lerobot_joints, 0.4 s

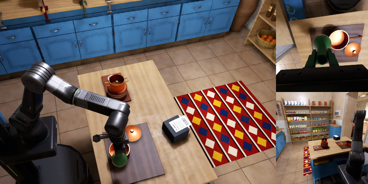R joints 30 37 58 0 85 -33, 526 -343 237, 0 0 -100, -6 100 0, 30. Torso joints 450. Base. Camera 488 -834 1212, 16 64 -75, 98 -22 2
{"j1.pos": 29.8, "j2.pos": 36.9, "j3.pos": 58.4, "j4.pos": -0.1, "j5.pos": 84.6, "j6.pos": -33.0, "grip.pos": 27, "t1.pos": 449.9, "forward.pos": 0.0, "left.pos": 0.0, "turn_left.pos": 0.0}

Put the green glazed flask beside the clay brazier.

{"j1.pos": 21.3, "j2.pos": 30.2, "j3.pos": 60.4, "j4.pos": -0.1, "j5.pos": 89.3, "j6.pos": -25.0, "grip.pos": 1, "t1.pos": 449.9, "forward.pos": 0.0, "left.pos": 0.0, "turn_left.pos": 0.0}
